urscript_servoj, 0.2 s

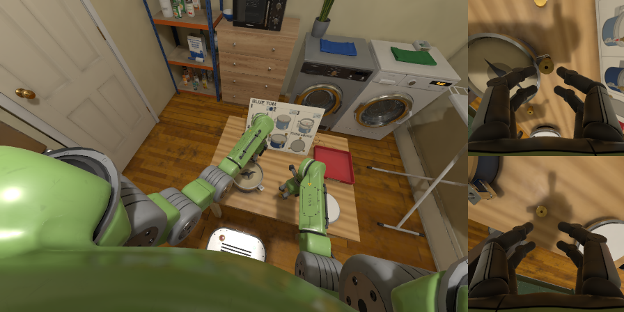R joints -2 -45 83 54 144 111 -152, 399 -187 871, 0 0 -100, 47 -88 0, 37, tips 19 -27 146, 18 27 147, -18 26 147, -18 -27 147. L joints -21 17 28 54 43 -123 -137, 552 18 890, 0 0 -100, 93 -36 0, 31, tips 18 24 146, 18 -23 145, -18 -23 145, -18 22 145. Torso joints 794. Base. Camera 98 17 1625, 49 13 -86, 26 -97 0
servoj([-0.0345, -0.7939, 1.4520, 0.9377, 2.5090, 1.9457, -2.6593]) # right
rq_move(179) # right
set_thumb([0.019, -0.027, 0.146]) # right
set_index([0.018, 0.027, 0.147]) # right
set_middle([-0.018, 0.026, 0.147]) # right
set_ring([-0.018, -0.027, 0.147]) # right
servoj([-0.3627, 0.3048, 0.4871, 0.9458, 0.7503, -2.1537, -2.3976]) # left
rq_move(193) # left
set_thumb([0.018, 0.024, 0.146]) # left
set_index([0.018, -0.023, 0.145]) # left
set_middle([-0.018, -0.023, 0.145]) # left
set_ring([-0.018, 0.022, 0.145]) # left
set_torso([0.794])
set_base([0.000, 0.000, 0.0000])

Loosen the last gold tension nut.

rq_move(180) # right
set_middle([-0.018, 0.027, 0.147]) # right
servoj([-0.3630, 0.3115, 0.4811, 0.9313, 0.7383, -2.1338, -2.3394]) # left
rq_move(196) # left
set_thumb([0.018, 0.025, 0.147]) # left
set_index([0.018, -0.025, 0.146]) # left
set_middle([-0.018, -0.025, 0.146]) # left
set_ring([-0.018, 0.025, 0.146]) # left
set_base([0.000, 0.000, 0.0001])
